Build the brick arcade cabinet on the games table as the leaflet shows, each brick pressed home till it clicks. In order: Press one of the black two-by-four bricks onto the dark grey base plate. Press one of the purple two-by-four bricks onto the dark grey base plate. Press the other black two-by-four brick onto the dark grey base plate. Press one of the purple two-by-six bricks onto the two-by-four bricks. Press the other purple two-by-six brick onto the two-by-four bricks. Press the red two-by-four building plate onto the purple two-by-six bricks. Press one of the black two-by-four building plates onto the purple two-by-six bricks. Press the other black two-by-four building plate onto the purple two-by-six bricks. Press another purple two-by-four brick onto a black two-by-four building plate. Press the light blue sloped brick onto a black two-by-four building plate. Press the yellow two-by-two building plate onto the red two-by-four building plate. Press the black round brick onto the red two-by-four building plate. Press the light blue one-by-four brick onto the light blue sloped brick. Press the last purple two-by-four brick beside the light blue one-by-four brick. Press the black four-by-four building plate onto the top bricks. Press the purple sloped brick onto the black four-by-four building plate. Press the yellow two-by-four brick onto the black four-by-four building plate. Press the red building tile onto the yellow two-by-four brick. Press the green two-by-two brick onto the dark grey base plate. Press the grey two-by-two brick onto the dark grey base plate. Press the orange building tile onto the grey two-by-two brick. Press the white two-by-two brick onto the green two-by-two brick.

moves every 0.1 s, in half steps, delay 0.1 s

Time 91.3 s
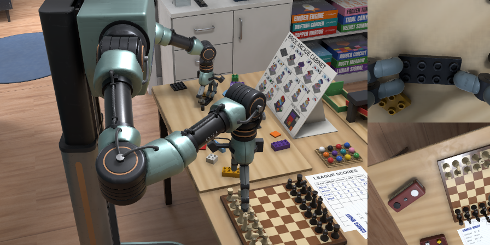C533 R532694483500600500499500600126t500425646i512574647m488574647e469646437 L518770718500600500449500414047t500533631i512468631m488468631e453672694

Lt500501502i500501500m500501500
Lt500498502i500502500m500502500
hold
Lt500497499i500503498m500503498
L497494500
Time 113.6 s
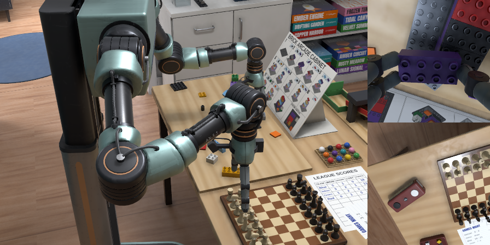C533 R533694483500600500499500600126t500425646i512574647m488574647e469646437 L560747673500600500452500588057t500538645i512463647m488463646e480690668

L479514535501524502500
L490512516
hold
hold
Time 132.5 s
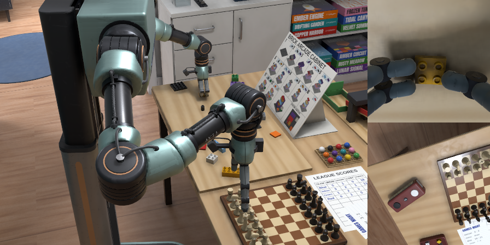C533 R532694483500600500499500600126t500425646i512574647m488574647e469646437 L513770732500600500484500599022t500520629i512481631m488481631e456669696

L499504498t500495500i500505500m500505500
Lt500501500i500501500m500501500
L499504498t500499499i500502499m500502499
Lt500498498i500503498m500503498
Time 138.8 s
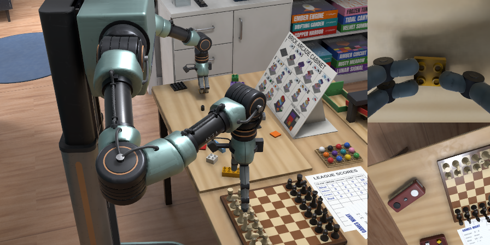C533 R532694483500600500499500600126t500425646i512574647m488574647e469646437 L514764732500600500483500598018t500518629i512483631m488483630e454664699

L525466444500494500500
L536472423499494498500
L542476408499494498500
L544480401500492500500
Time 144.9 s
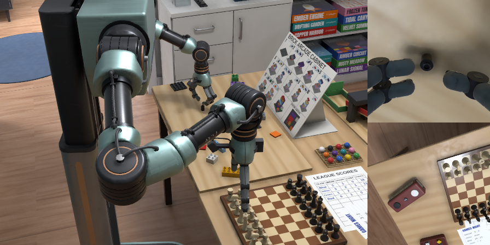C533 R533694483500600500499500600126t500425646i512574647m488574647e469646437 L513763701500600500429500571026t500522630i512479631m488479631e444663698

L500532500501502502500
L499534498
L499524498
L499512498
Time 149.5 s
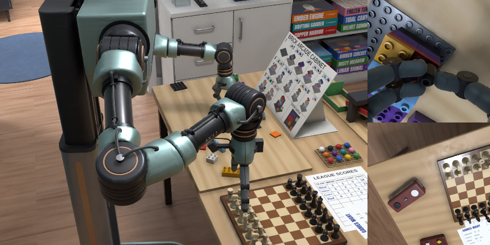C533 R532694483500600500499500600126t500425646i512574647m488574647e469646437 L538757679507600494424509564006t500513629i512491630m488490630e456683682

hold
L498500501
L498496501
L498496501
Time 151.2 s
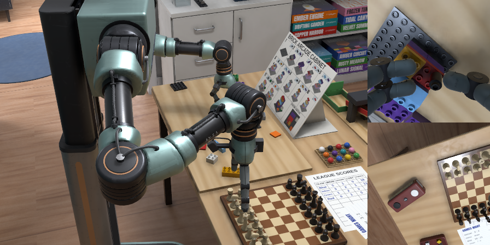C533 R532694483500600500499500600126t500425646i512574647m488574647e469646437 L535751669507600495410509544026t500523630i512480630m488480631e452685679

L477516403499426506500
L475520402499422506500
L478522405499422506500
L478524405501422507500
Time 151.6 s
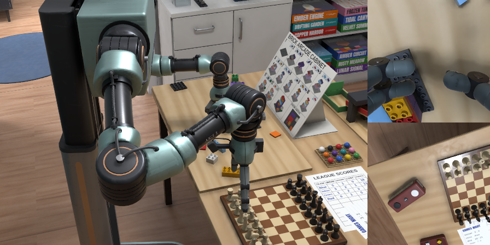C533 R533694483500600500499500600126t500425646i512574647m488574647e469646437 L531756648505600498401505489026t500523630i512479630m488479631e448697655

L481524413501430507500
L482524420501436507500
L485522443501454504500
L488520463501472502500
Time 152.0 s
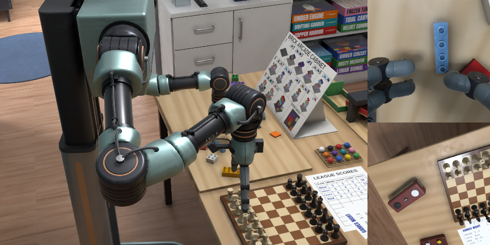C533 R533694483500600500499500600126t500425646i512574647m488574647e469646437 L527761632501600500415501447026t500523630i512479630m488479631e447700632

L493514485501488502500
hold
hold
L498498501
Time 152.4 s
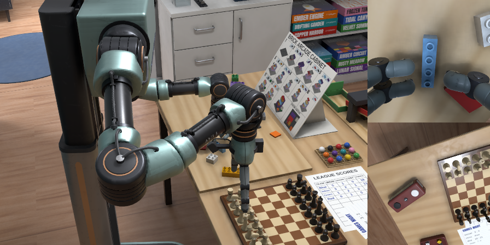C533 R533694483500600500499500600126t500425646i512574647m488574647e469646437 L527762630500600501418500442026t500523630i512479630m488479631e447700628

L498502501
L498518501499500498500
L500534503
L500536503
L500526503
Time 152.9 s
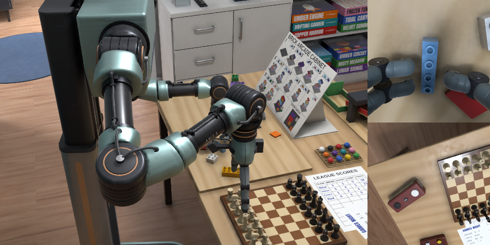C533 R532694483500600500499500600126t500425646i512574647m488574647e469646437 L527767630500600500418500442026t500523630i512479630m488479631e448700629

L498514501
hold
hold
hold
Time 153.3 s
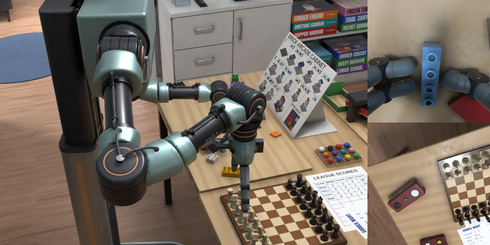C533 R532694483500600500499500600126t500425646i512574647m488574647e469646437 L527770630500600500418501442026t500523630i512479630m488479631e448700629

Lt500493500i500505501m500505500
hold
Li500505500m500505500
Lt500497500i500506500m500505500
Lt500498500i500506500m500505500
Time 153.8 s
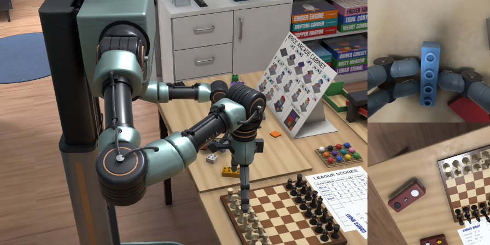C533 R533694483500600500499500600126t500425646i512574647m488574647e469646437 L527770630500600500418501442015t500516630i512484631m488484631e448700629

Lt500502500m500505500
Lt500499497i500502498m500502498
Lt500492494i500505496m500505496
Lt500486491i500508494m500508494
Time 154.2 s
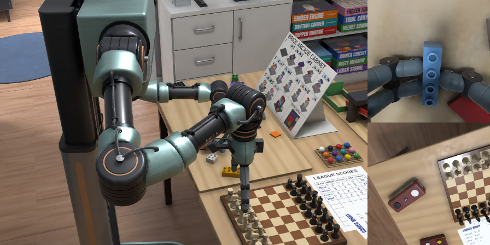C533 R533694483500600500499500600126t500425646i512574647m488574647e469646437 L527770630500600500418501442012t500517629i512488631m488488631e448700629

Li500509495m500509495
L498492501t500487493i500511495m500511495
L500480503t500487493
L502466509498502501500
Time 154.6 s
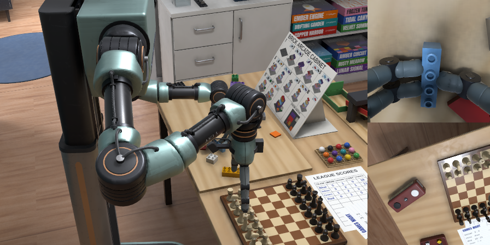C533 R533694483500600500499500600126t500425646i512574647m488574647e469646437 L527769630500600500418500442010t500515628i512488630m488488630e448700629

L509454521498504501500
L518450539499506498500
L529452559499510498500
L536458574500512500500
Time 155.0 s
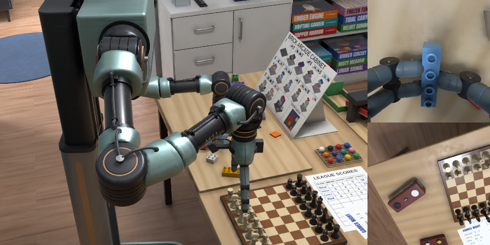C533 R532694483500600500499500600126t500425646i512574647m488574647e469646437 L530760635501600500416500445010t500515629i512488630m488488630e451700639

L542468582500514500500
L543472586500514500500
L542474587500514500500
L542474587502514499500
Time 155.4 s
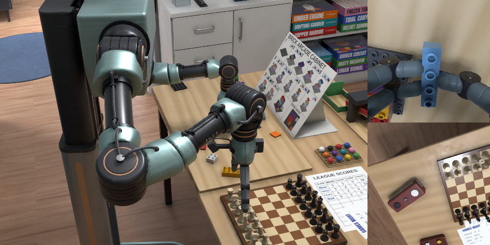C533 R533694483500600500499500600126t500425646i512574647m488574647e469646437 L539753653500600500411500454010t500515629i512488630m488488630e460697659

L542476584502514499500
L541478580500512497500
L535484569499510498500
L527490556500508500500
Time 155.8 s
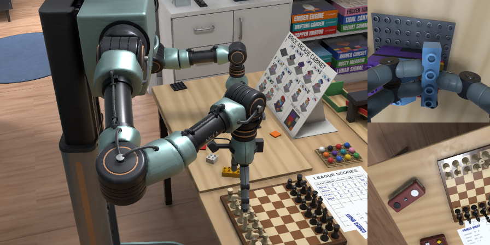C533 R533694483500600500499500600126t500425646i512574647m488574647e469646437 L548749670501600500407501463010t500515629i512488630m488488630e468690672

L520498541502506499500
L512504524
L503502510
hold
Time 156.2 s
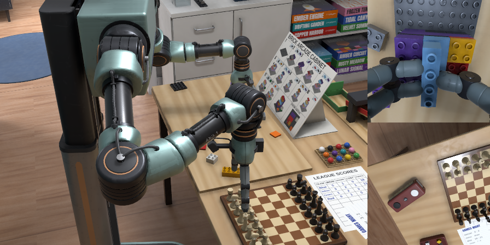C533 R533694483500600500499500600126t500425646i512574647m488574647e469646437 L552749677501600500406501466010t500515629i512488630m488488630e471689674

hold
hold
L496506501500502500500
L496512501
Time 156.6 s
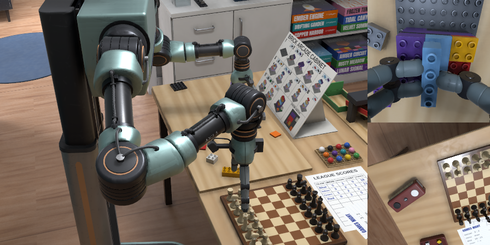C533 R533694483500600500499500600126t500425646i512574647m488574647e469646437 L551749678502600500406502466010t500515629i512488630m488488630e471689674

L497512500
L497508500
L500506500
L498508501
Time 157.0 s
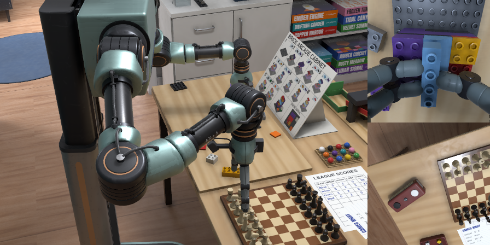C533 R533694483500600500499500600126t500425646i512574647m488574647e469646437 L551751678501600500406501467010t500515629i512488630m488488630e471689673

L497510500
L497514500
L497518500
L497522500
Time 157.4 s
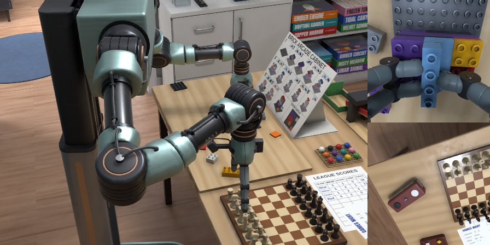C533 R532694483500600500499500600126t500425646i512574647m488574647e469646437 L551753678502600500406502467010t500515628i512488630m488488630e471690672

L497520500
L496518501498500501500
L496508501
L496500501
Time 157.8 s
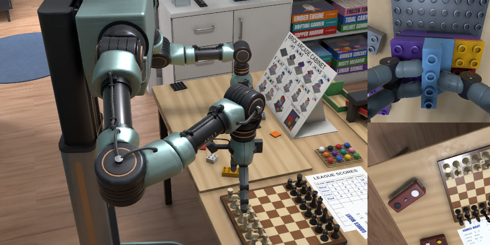C533 R532694483500600500499500600126t500425646i512574647m488574647e469646437 L551753678502600500406502467010t500515628i512488630m488488629e471690672

L496500501
hold
L497500500
hold
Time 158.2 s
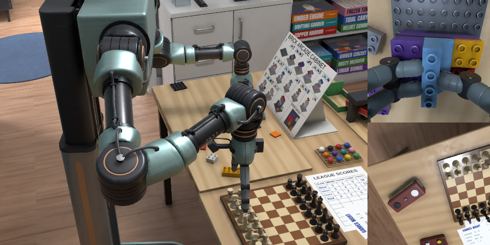C533 R532694483500600500499500600126t500425646i512574647m488574647e469646437 L551753678502600500406501467010t500515628i512488630m488488630e471690672

L497500500t500490495i500509496m500509496
L497498500t500496498i500503499m500503499
Lt500501500i500499500m500499500
L497496500t500502500i500498500m500498500
L497494500t500503500i500497500m500497500
L498484501t500504500i500496500m500496500
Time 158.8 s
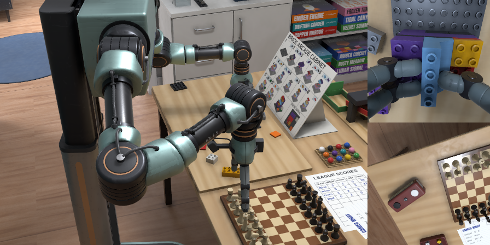C533 R533694483500600500499500600126t500425646i512574647m488574647e469646437 L551752677501600500406501467015t500518629i512486631m488486630e471690672

L498470504500498500500t500511501i500487500m500487500
L504456515500486500500t500516503i500480504m500480504
L511452530500468500500t500517510i500475516m500475516
L519460546500448500500t500518515
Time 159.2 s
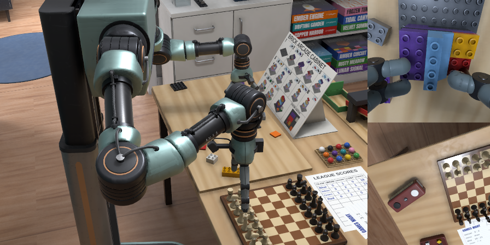C533 R532694483500600500499500600126t500425646i512574647m488574647e469646437 L552745680501600500410501457049t500533633i512467637m488467637e472687677

L523474558500434500500
L526486564498426501500i500496503m500496503
L527492566498424501500
L525502567500426500500
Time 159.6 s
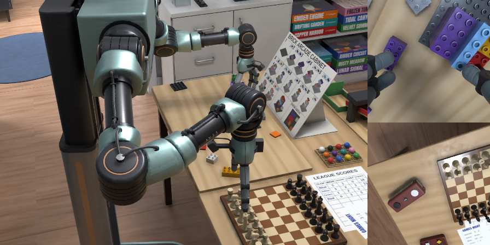C533 R533694483500600500499500600126t500425646i512574647m488574647e469646437 L558741693500600500443500418073t500545646i512455647m488455646e479682681

L524510562502426499500t500501500
L522524557500426500500t500501500
L519538549500426500500
L512552531500426500500
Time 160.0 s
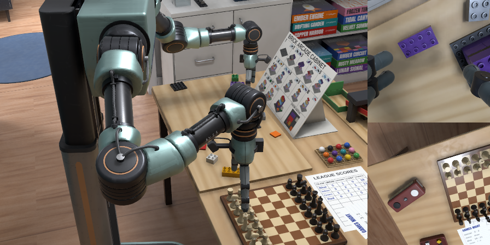C533 R533694483500600500499500600126t500425646i512574647m488574647e469646437 L563746706500600499493499400074t500546646i512455647m488455647e488679681

L506560513503430500500
L501554504503452500500
L498540501502476499500
L497522500
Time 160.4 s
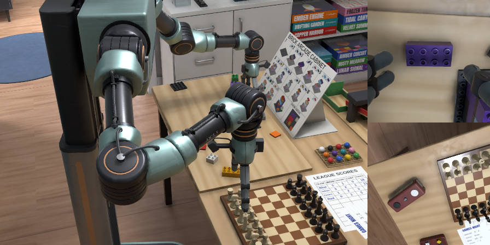C533 R533694483500600500499500600126t500425646i512574647m488574647e469646437 L564757708500600499529500404074t500546645i512455647m488455647e493679677

hold
hold
hold
L497514500
L497530500
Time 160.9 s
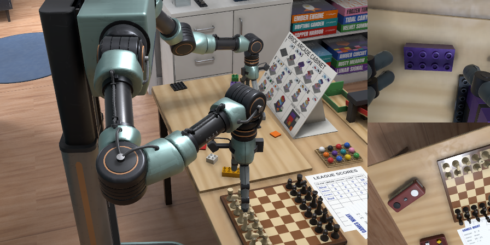C533 R533694483500600500499500600126t500425646i512574647m488574647e469646437 L564759708500600500530500405074t500546645i512455647m488455647e494680676

L499536498
L500530500
L499524498
L497516500
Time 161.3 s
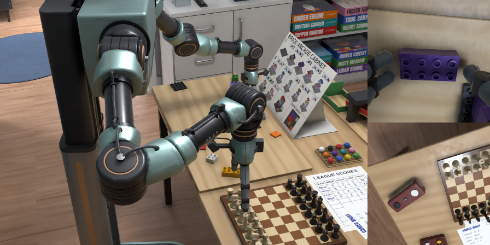C533 R533694483500600500499500600126t500425646i512574647m488574647e469646437 L564766707500600500530500405074t500546645i512455647m488455647e498679674

hold
hold
hold
hold
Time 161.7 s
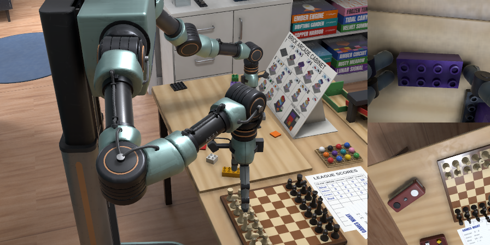C533 R533694483500600500499500600126t500425646i512574647m488574647e469646437 L564768707500600500530500404074t500546645i512455647m488455647e498679673

Lt500495495i500505495m500505495
hold
Lt500495493i500505493m500505493
Lt500495493i500504493m500504493
Li500504493m500504493
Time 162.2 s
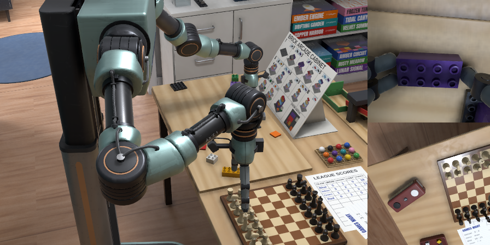C533 R533694483500600500499500600126t500425646i512574647m488574647e469646437 L564768707500600500530500404061t500540638i512461639m488461639e498679673

Lt500499501i500500501m500500501
Lt500493503i500505502m500505502
Lt500484501i500512501m500512501
Lt500478496i500518497m500518497
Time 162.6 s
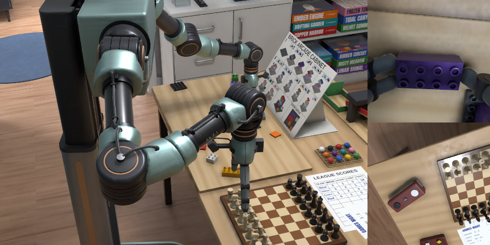C533 R533694483500600500499500600126t500425646i512574647m488574647e469646437 L564768707500600500530500404059t500539640i512462639m488462639e498679673

hold
L500492500t500478492i500516495m500516495
L500478500t500478491
L497460500
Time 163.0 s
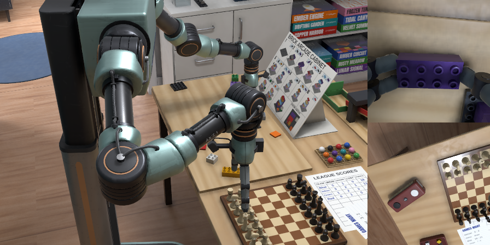C533 R533694483500600500499500600126t500425646i512574647m488574647e469646437 L564766707500600500530500404057t500538640i512463639m488463639e497679674

L496442498
L492430486
L488424463500498500500
L481432438500496500500
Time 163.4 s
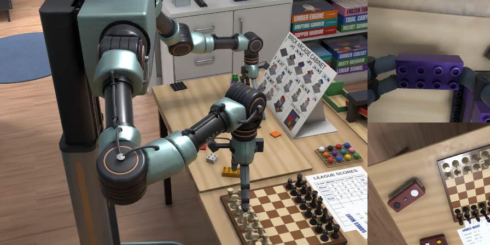C533 R533694483500600500499500600126t500425646i512574647m488574647e469646437 L563752704500600501530500405057t500538639i512463639m488463638e488681678

L478446418498496501500
L474462413498496501500
L478474418
L480488434498498501500
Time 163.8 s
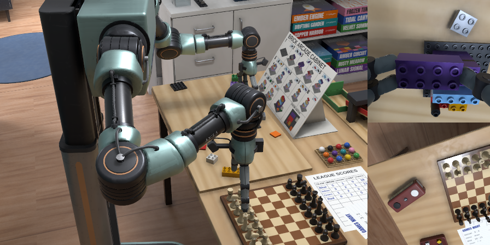C533 R533694483500600500499500600126t500425646i512574647m488574647e469646437 L558744687500600501532501405057t500538639i512463639m488463638e479685677

L487500452498498501500
L492504471
hold
hold
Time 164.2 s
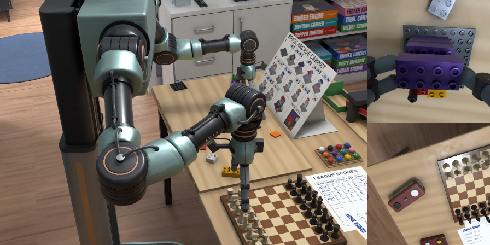C533 R533694483500600500499500600126t500425646i512574647m488574647e469646437 L557744680500600500533500406057t500538639i512463639m488463638e477688674

hold
L498504501
L498510501497500500500
L497516500
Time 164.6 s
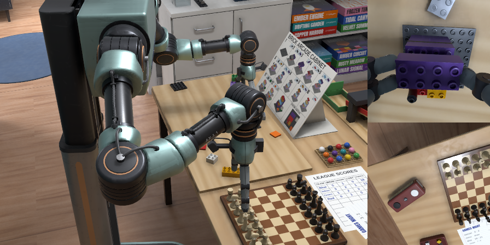C533 R533694483500600500499500600126t500425646i512574647m488574647e469646437 L557745680500600499533499406057t500538639i512463639m488463638e477688673

L497518500
L497516500
L497516500
L497512500
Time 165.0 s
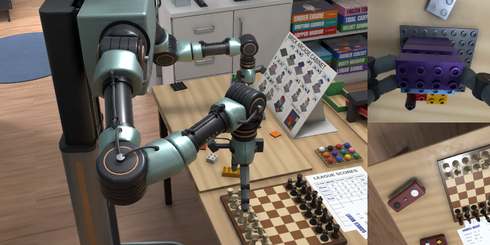C533 R533694483500600500499500600126t500425646i512574647m488574647e469646437 L556749680500600499533499406057t500537639i512463639m488463638e477688672

L497510500
L497512500502500499500
L497518500
L497526500
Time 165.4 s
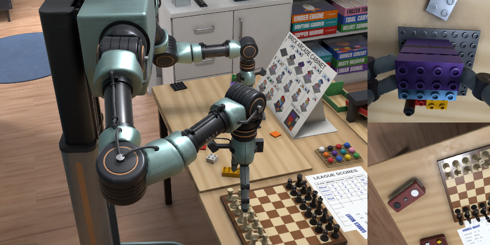C533 R532694483500600500499500600126t500425646i512574647m488574647e469646437 L557751679501600500533500406057t500537638i512463638m488463638e477689671

L497534500
L497534502
L497526502
L497512502t500480496
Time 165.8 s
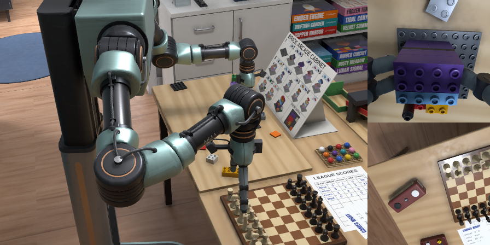C533 R532694483500600500499500600126t500425646i512574647m488574647e469646437 L557752679501600500533500406057t500537637i512462637m488462637e478689671

L497498502
L497496502
hold
L497498500
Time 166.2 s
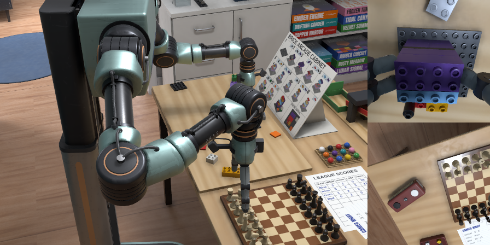C533 R533694483500600500499500600126t500425646i512574647m488574647e469646437 L557751680500600499533499406057t500538638i512463638m488463638e477689671

hold
Lt500484496i500512498m500512498
L498498501t500495499i500504500m500504500
L498496501t500501501i500500501m500500501
L498494501t500502502i500498503m500498503
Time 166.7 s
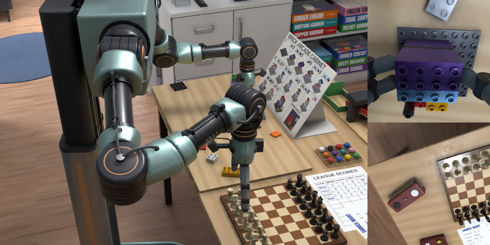C533 R533694483500600500499500600126t500425646i512574647m488574647e469646437 L556751680500600499533499406060t500539639i512462639m488462639e477689671

L498494501t500503505i500498505m500498505
L497486500t500503506i500496506m500498506
L497476500t500504505i500496505m500496505
L498468501
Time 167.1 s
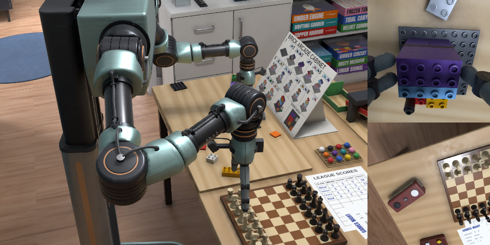C533 R533694483500600500499500600126t500425646i512574647m488574647e469646437 L556748679500600500533500406069t500543645i512457645m488458645e477688672

L498468501
L499478498t500501500m500500501
Lt500500499
L498498501
